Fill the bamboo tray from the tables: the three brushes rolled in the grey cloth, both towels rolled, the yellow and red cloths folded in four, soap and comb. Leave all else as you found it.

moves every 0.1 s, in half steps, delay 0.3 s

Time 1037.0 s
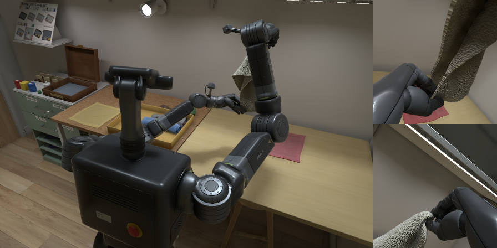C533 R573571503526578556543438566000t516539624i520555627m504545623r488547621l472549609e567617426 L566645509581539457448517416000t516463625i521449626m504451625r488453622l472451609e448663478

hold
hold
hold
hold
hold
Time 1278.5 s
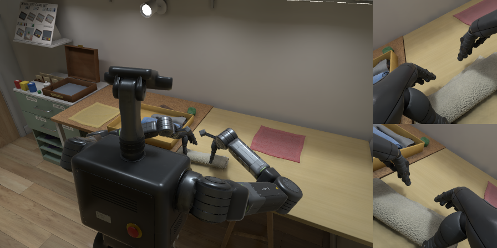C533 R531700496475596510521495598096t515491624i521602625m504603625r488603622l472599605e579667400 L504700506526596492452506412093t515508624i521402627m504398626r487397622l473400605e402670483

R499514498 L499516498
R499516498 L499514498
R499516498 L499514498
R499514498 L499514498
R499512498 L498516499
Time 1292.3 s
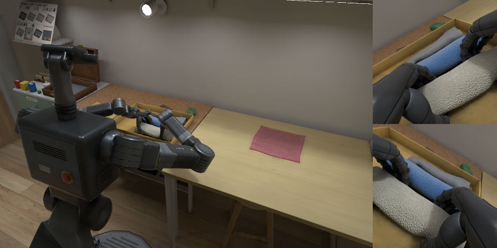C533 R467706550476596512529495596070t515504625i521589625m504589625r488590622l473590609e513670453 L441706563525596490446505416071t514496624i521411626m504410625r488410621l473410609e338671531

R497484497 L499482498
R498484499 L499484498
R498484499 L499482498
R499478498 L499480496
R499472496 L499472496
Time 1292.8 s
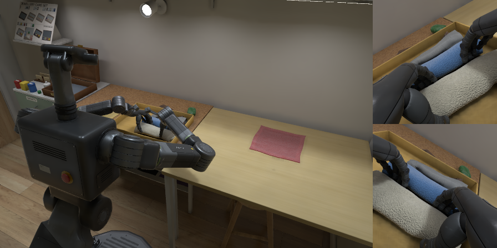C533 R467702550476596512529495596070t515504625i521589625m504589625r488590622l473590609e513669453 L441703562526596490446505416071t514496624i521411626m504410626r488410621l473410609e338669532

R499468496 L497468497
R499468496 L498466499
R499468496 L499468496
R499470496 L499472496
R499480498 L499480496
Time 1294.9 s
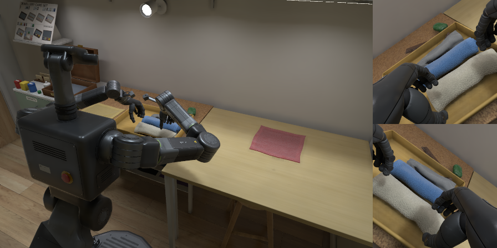C533 R469683538480598497528508596044t516519624i521578625m504580625r488580622l473581609e517658455 L432683555512598483447492416050t515486624i521422625m504419625r488420621l473418611e338659537

Rm500502500
hold
B500502500
B501508500
B502516500
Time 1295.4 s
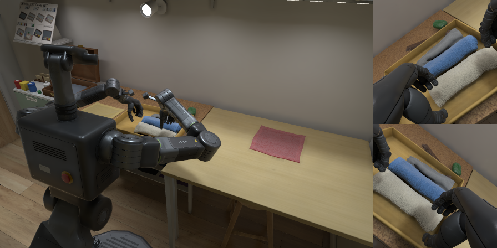C533 R470682537481598495528510595050t515514625i521579626m504579625r488580622l472582609e518657455 L431682554509598482447489416050t515485624i521421625m504421625r488420621l472418609e338658537

B502526500
L492498502500500500500 B503534500
B504543500
B505549499
B505556499
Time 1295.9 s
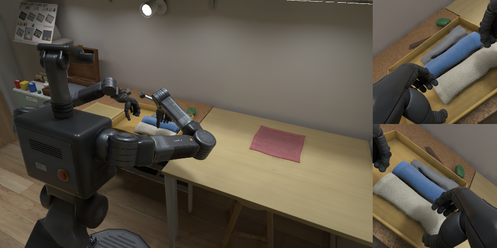C533 R462682541480598495528510595050t515514625i521579626m504579625r488580622l472582609e509657460 L422682559509598482447489416050t515485624i521421625m504421625r488420621l472418609e329657542

B506561499
B506565500
B507568500
B507570500
B507572499
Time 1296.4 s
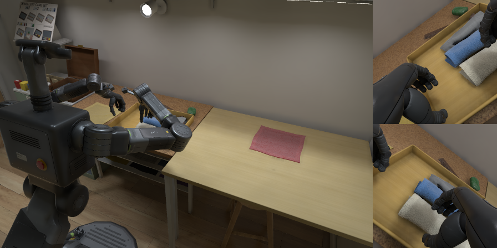C533 R439682554480598496528510595050t515514625i521579626m504579625r488580622l472582609e490657471 L400682572509598482447489416050t515485624i521421625m504421625r488420621l472418609e310657553

B507571499
L499498498 B507571499
B506567500
B506564499
B506558499
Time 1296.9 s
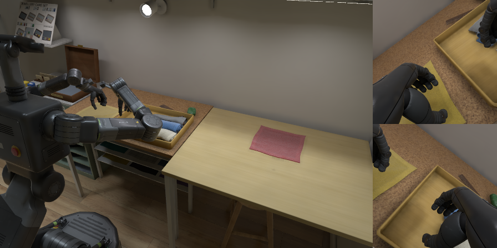C533 R404682575481598495528510595050t515514625i521579626m504579625r488580622l472582609e452657493 L365682592509598482446489416050t515485624i521421625m504421625r488420621l472418609e272657576

R503498497500500500500 B505554499
B504547500
B504539500
R503498495 B503531500
B502523500
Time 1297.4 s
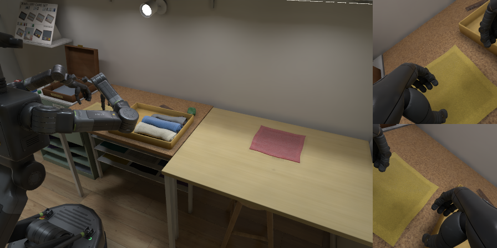C533 R380682588481598495529510595050t515514625i521579626m504579625r488580622l472582609e430657505 L341682606509598482446489416050t515485624i521421625m504421625r488420621l472418609e251657589

B501515500
hold
hold
hold
hold
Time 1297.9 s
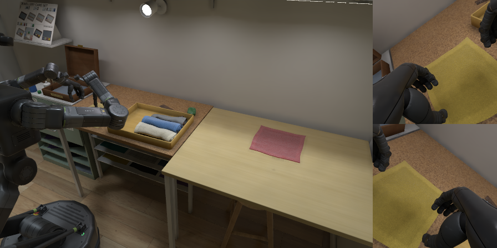C533 R369682595481598495529510595050t515514625i521579626m504579625r488580622l472582609e417657513 L329682613509598482446489416050t515485624i521421625m504421625r488420621l472418609e237657596

hold
R496500499 L498500499
R494512491 L494512491
R487526483498500501500 L490526484
R484534479498502501500 L486536479499502502500
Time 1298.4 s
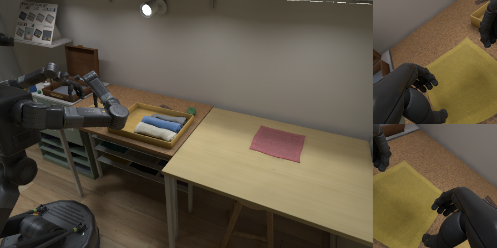C533 R369682595481598495529510595050t515514625i521579626m504579625r488580622l472582609e417657513 L330682613509598482446489416050t515485624i521421625m504421625r488420621l472418609e237657596

R484536479 L486536479
R484536479 L489536480
R484536479498502499500 L489536480500502500500
R482536478 L487536481498502501500
R482536480 L487534481
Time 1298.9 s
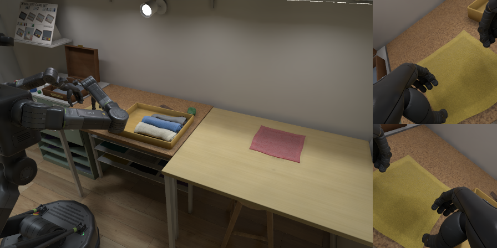C533 R366690590481598495530511595050t515514625i521579626m504579625r488580622l472582609e416662510 L327690608507598481445488417050t515485624i521421625m504421625r488420621l472418609e234662594

R484536479498500501500 L487536481499500502500
R484534479 L488536478501502502500
R484534479498502501500 L488536478499502502500
R484534479498502501500 L489534480
R488526487 L491526488
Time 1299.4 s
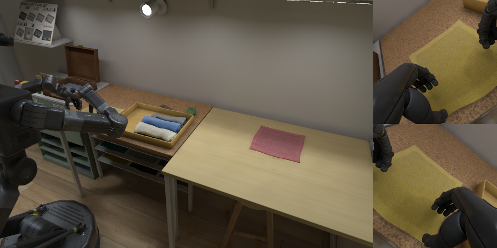C533 R362699586481598493530513594050t515514625i521579626m504579625r488580622l472582609e416666508 L324699604506598480445487418050t515485624i521421625m504421625r488420621l472418609e230665592

R494518493 L495518495
R499512498 L499512498
R499514498 L501512498
R499514498 L501512498
R499512498 L499512498
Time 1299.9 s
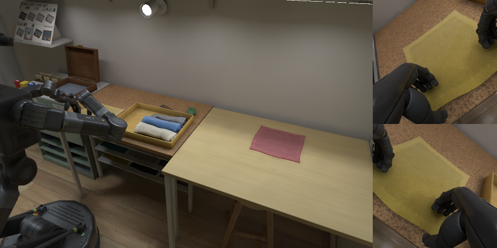C533 R359706583481598492531514594050t515514625i521579626m504579625r488580622l472582609e414670506 L322706602505598480444486418050t515485624i521421625m504421625r488420621l472418609e227669589

hold
hold
Rr500500499
Lr499499500
Lm500500501
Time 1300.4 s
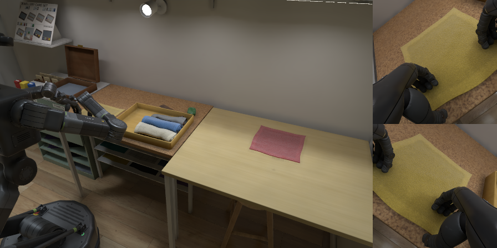C533 R359708583481598492531513594050t515514625i521579626m504579625r488580622l472582609e414671505 L323708601506598480444487418050t515485624i521421625m504421625r488421621l472418609e227670588

R499502496r499500500 L497502497
L497504497
R498504492 L496504493r500499501
R494504485e503496497 L492504486
R491502480m500500501 L489504480
R488504476 L488504476
R487504474r500499501 L487506474r500503500
R487506474m500494500 L487506474m500505499e489498499
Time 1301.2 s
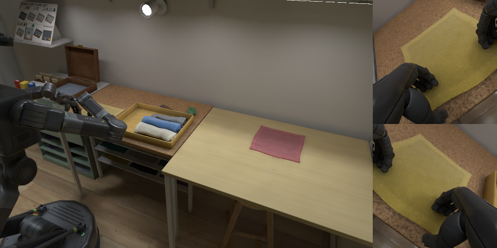C533 R359708583481598493531513594051t515514625i521579626m504581625r487581621l472582609e414671505 L322708601506598481444487418050t515485624i521421625m504419626r487419622l472418609e227670588

R487506474m501492500r501498501 L487506474m500507499r500503499
R487506474r501498500 L487506474m500509499
R487506474m500491499 L487504474m500509500
R487506474m500491499 L487504474m500509500
R489506474m500491499 L487504474
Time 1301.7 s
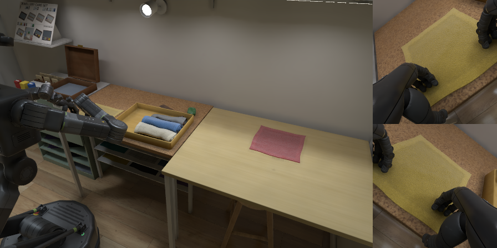C533 R357708578481598494531512594053t515514625i521579626m504585626r487581622l472582609e415671504 L320708597506598481444488418052t515485624i521421625m504416625r487419622l472418609e224670588

R489504474m500493499r500499499 L487504474m500507499
R490504476 L488504476m500507499r500499500
R488504476 L488504476
R491502480r499499500 L491504480
L492504486
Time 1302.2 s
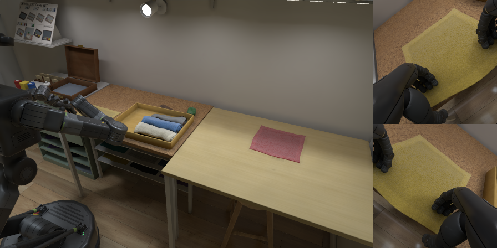C533 R354708573481598493531512594049t515514625i521579626m504578625r488580622l472582609e415672502 L317708592506598481444487418050t515485624i521421625m504420625r487421621l472418609e222670586

Rm500498500
Lm500504500r500501501
hold
R498502494m500499500
R498504492 L496504491m500503499
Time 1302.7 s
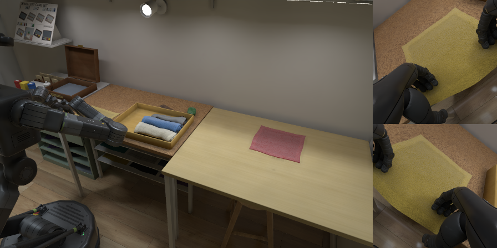C533 R353709571481598493531513594049t515514625i521579626m504577625r487579621l472582609e415673501 L316708589506598481444487418049t515486624i521421625m504422625r488420622l472418609e221671586

R495504489498498501500m499500500 L495504487498498501500
R495504487r500500501 L494504483
R495504487498496501500m500499500 L494504483496496501500m500501500
R496504486 L492504484r500505499
R496504486498496501500 L492502484499496502500m500499501
R495498487500498500500 L494498485500498500500m500499501r500508499
R495492489502500499500 L497492488504498499500m500498501
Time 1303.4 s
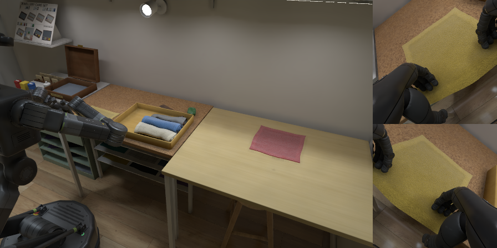C533 R352708570481598493530512595051t515514625i521579626m503580625r487581622l472582609e415673501 L315708588507598481445488417048t515486624i521421625m504424624r487416622l472418609e220671585

R496488493504500499500r500498499 L497486495505500497500r500504500
R499486496507500496500 L497484497507500496500r500500501
R499492496516500490500m500501500 L497492497517500494500r500498500
R498500494525500485500r500501500 L495502495529500491500m500499499r500497500
R498506492533498483500 L494508491534502489500
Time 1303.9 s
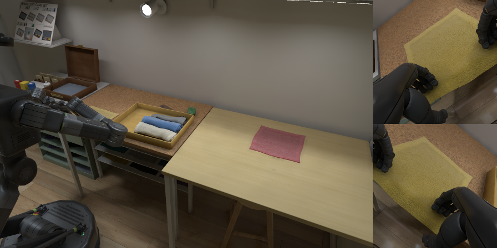C533 R352707568482598494528511595049t515514625i521579626m504578625r487579622l472582609e416673500 L314707585508598483446490416049t515486624i521421625m504422626r487423621l472418609e220671585

R497508490535498483500m500501500e499516473 L492508492536502489500
R497508490534498481500e495518474 L494508493536502489500e479516476
R498508492534500481500e493520475 L493508496536500489500e479516474
R498510494534498481500 L495508495538500486500
R498510494534498481500 L494510493538502486500
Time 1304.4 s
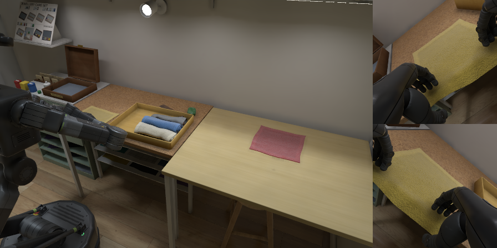C533 R352708568496598518527484595050t515514625i521579626m504579625r487580621l472582609e415676495 L313708585516598508446516417050t515486624i521421625m504421625r487420621l472418609e215675580

R498510494532498481500 L494510493536502489500
R498510494533500483500 L493510496536500489500
R498514494535500483500 L495512497536500487500
R498516494537500484500e487522474 L497516497538500486500e489520472
R498516494537500484500 L499518496537500484500
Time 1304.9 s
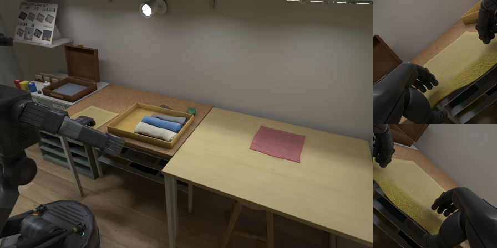C533 R352710567511589544521454587050t515514625i521579626m504579625r487580621l472582609e412682488 L312710585527589537448546428050t515486624i521421625m504421625r487420621l472418609e210680572

R499516496535500485500 L499518496537500484500
R499518496535500485500 L499518496535500485500
R499518498533500485500 L501516496533500485500
R499510498522500490500 L501510496522500490500
R500502500
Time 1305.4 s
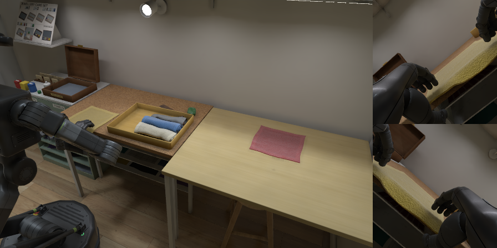C533 R352713567521572566513431571050t515514625i521579626m504579625r487580621l472582609e410687483 L312713585536572560455569444050t515486624i521421625m504421625r487420621l472418609e208685566

R500500500502500499500
hold
hold
R500498500
hold
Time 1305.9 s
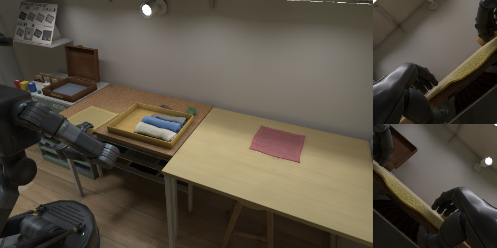C533 R352715567526558577508419559050t515514625i521579626m504579625r487580621l472582609e407690481 L312715585541559570461581456050t515486624i521421625m504421625r487420621l472418609e208688563

L502498501
R502498501
L502498501
hold
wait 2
R502498506 L503500505
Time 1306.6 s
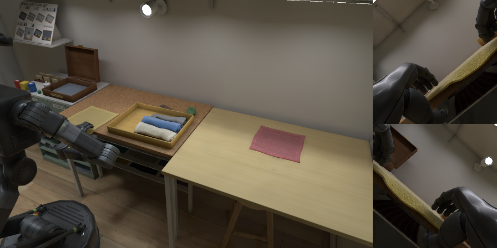C533 R352715567526559577508419559050t515514625i521579626m504579625r487580621l472582609e407689481 L312715585541559570461580455050t515486624i521421625m504421625r487420621l472418609e209688563

R505500511 L507500511
R508500514 L508500516
R508500514 L508500516
R508500516e505492513 L508500514
R508500516 L507498513
R507498513 L505498513
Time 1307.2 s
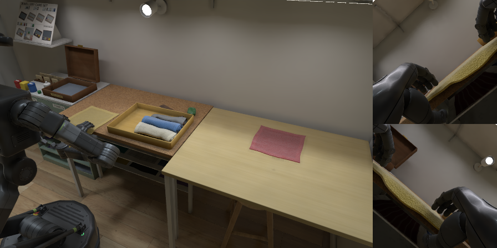C533 R353715569526559577508419559050t515514625i521579626m504579625r487580621l472582609e408689482 L313715588541559570461580455050t515486624i521421625m504421625r487420621l472418609e210688564

R504498509 L505498513
R504496509 L505498511
R507498511 L506498509e505496511
R507498511 L504498509
R506496509 L504496509
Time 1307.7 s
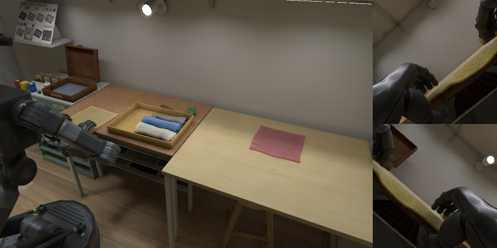C533 R355715572526559577508420559050t515514625i521579626m504579625r487580621l472582609e408688484 L315715591541559570461580455050t515486624i521421625m504421625r487420621l472418609e211688565

R502494506 L503494505
R499492498 L499492498
R497492495 L498490494
R498490494 L497490495
R497486497t500502499 L497488497
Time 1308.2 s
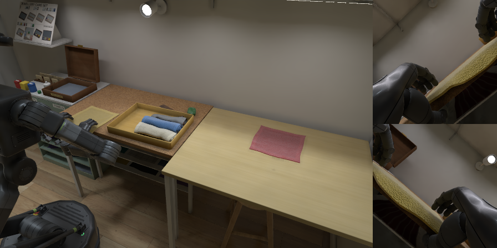C533 R356715574526559577508420559050t515514625i521579626m504579625r487580621l472582609e409687484 L316715593541559570461580455050t515486624i521421625m504421625r487420621l472418609e212687566

R499482498 L498484499
R500480500t500504499 L500482500
R502482499t500505500 L502482499
R500482500 L502482499
R500482500t500505500 L500482500
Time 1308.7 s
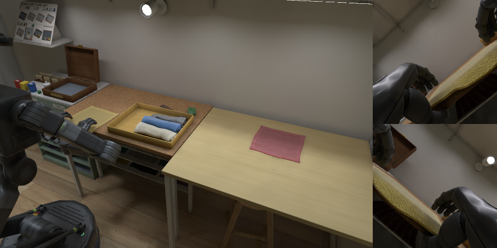C533 R356712573526559577508420559053t515512624i521579626m504579625r487580621l472582609e409687484 L315712592541559570461580455050t515486624i521421625m504421625r487420621l472418609e211686566

R501480502 L500482500
R502482501t500505500 L499482498
R502488501
Rt500505500
hold
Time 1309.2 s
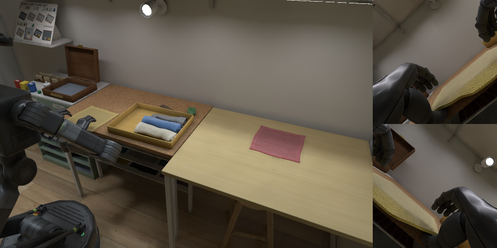C533 R355708573526559577508420559051t515513624i521579626m504579625r487580621l472582609e410686484 L316708592541559570461580455050t515486624i521421625m504421625r487420621l472418609e210686567

hold
R500500500t499502500i500495500m500495500r500495500l500494500 L499500498t500495500i500505500m500504500r500505500l500504500
R499502498t499501500 L499502498
R499504496i500494500m500495500r500495500l500494500 L499504496i500505500m500504500r500505500l500504500
R499506496i500493500m500495500r500495500l500494500 L499506496t500496500i500505500m500504500r500505500l500504500
R499506496i500493500m500495500r500495500l500494500e501498504 L498504494t500497500i500505500m500504500r500505500l500505500
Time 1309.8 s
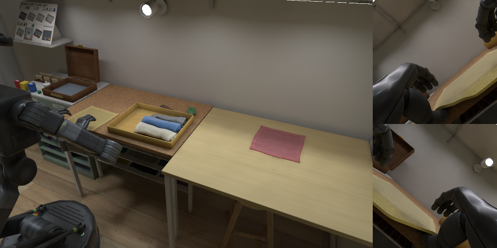C533 R355707573526559577508420559047t515513624i521576626m504576625r487576621l472577609e410686484 L315707592541559570461580455044t515482624i521424625m504423625r487424621l472421609e210686567

R497506495i500493500m500495500r500495500l500494500 L497504495t500497500i500505500m500504500r500505500
Ri500493500m500495500r500495500l500495500 L497504497t500497500i500505500m500504500r500505500l500505500
R497504495i500493500m500495500r500495500l500495500 L497504497t500497500i500505500m500504500r500505500l500505500
R499504496i500493499m500495500r500495500l500495500 L499504496t500497500i500505500m500504500r500505500l500505500
R498506494i500493499m500495500r500495500l500495500 L498504494t500496500i500505500m500504500r500505500l500505500
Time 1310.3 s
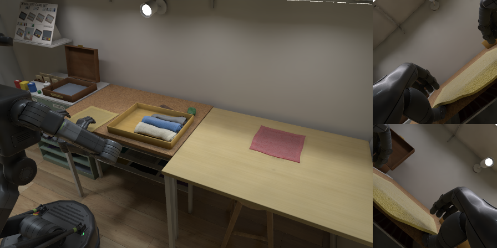C533 R355708572526559577508420559038t515514624i521566626m504569625r487569621l472569609e410686484 L315708591541559570461580455033t515478624i521431625m504429625r487431621l472427609e210686566

R499504496i500494500m500495500r500495500l500495500 L499504496i500505500m500504500r500505500l500505500
R498504494m500495500r500495500l500495500 L499504496t499496500i500505500m500504500r500505500l500505500
R499504496i500495500m500495500r500495500l500495500 L499504496t499496500i500505500m500504500r500505500l500506500
R499504496i500494500m500495500r500495500l500495500 L498504494t500496500i500505500m500504500r500505500l500506500
R499504496i500494500m500495500r500495500l500495500 L498504494t500496500i500505500m500504500r500505500l500506500
